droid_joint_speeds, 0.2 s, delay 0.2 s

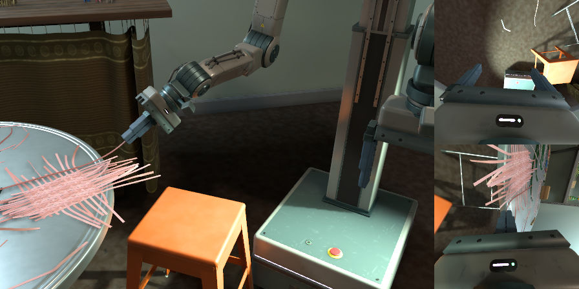R joints 0 9 96 -24 -47 -50, 613 -385 762, 76 -39 -53, 47 -23 85, 1. L joints 48 0 67 0 -115 0, 725 240 921, 0 0 -100, 0 -100 0, 110. Torso joints 757. Camera 1253 270 1264, -73 -46 -51, -54 84 0

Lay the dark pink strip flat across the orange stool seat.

[-0.33, -0.05, 0.60, 0.02, -0.24, -0.14, 1.00, 0.00, 0.00, 0.01, 0.00, -0.01, 0.00, 0.00, 0.000]
